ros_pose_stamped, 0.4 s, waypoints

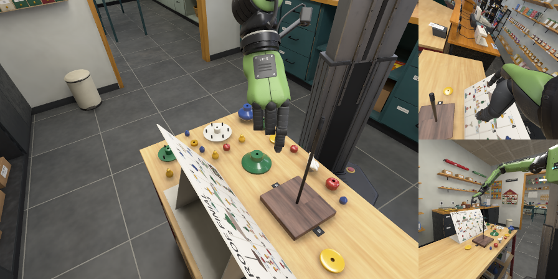R 476 -505 1111, 3 9 -99, 99 -11 2, 49, tips 15 3 124, 16 89 125, 6 44 75, -10 40 66. Camera 806 -619 1403, -74 -2 -67, 5 100 -8
pose: {position: {x: 0.4756, y: -0.5045, z: 1.1112}, orientation: {x: -0.744, y: -0.666, z: -0.044, w: 0.025}}
gripper: {position: 0.0486}
thumb: {thumb_x: 0.0153, thumb_y: 0.0031, thumb_z: 0.1243}
index: {index_x: 0.0156, index_y: 0.0894, index_z: 0.1252}
middle: {middle_x: 0.0059, middle_y: 0.0440, middle_z: 0.0747}
ring: {ring_x: -0.0100, ring_y: 0.0403, ring_z: 0.0663}

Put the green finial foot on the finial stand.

pose: {position: {x: 0.4033, y: -0.5113, z: 1.0509}, orientation: {x: -0.790, y: -0.602, z: -0.105, w: 0.054}}
gripper: {position: 0.0233}
thumb: {thumb_x: 0.0158, thumb_y: 0.0254, thumb_z: 0.1227}
index: {index_x: 0.0161, index_y: 0.0672, index_z: 0.1236}
middle: {middle_x: 0.0059, middle_y: 0.0440, middle_z: 0.0723}
ring: {ring_x: -0.0100, ring_y: 0.0403, ring_z: 0.0639}
